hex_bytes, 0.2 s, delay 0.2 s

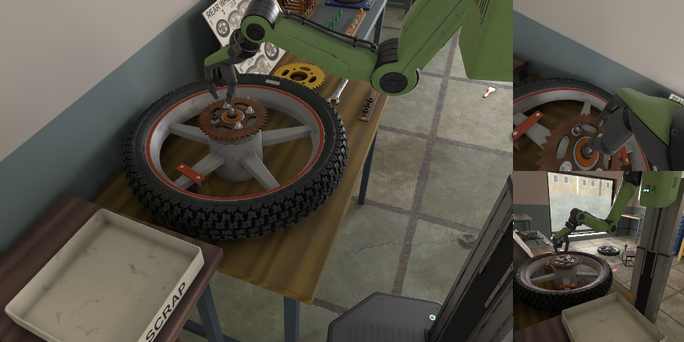R -113 561 833, -4 99 -10, -79 3 61, 13, tips 15 27 125, 15 67 126, 6 43 74, -10 40 66. Base. Camera 777, -4 70 71, 100 6 0

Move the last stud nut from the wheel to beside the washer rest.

8178038237F98137FADDB800800800800800800800800800800800800800800800
